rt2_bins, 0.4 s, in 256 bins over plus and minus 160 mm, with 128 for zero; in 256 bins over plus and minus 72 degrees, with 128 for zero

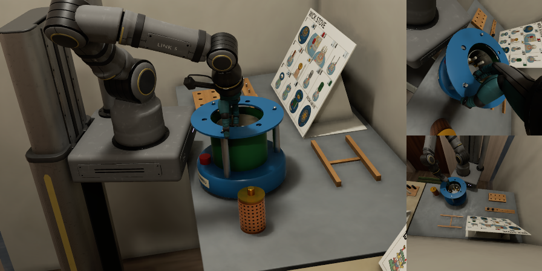R 303 -82 180, -2 -27 -96, 10 96 -27, 45, tips 13 10 105, 20 67 105, 5 68 105. Base. Camera 448 -1142 734, -17 87 -46, 98 14 -10

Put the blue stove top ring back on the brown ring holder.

0 128 128 130 128 128 128 159 129 133 127 128 126 128 128 125 127 128 128 128
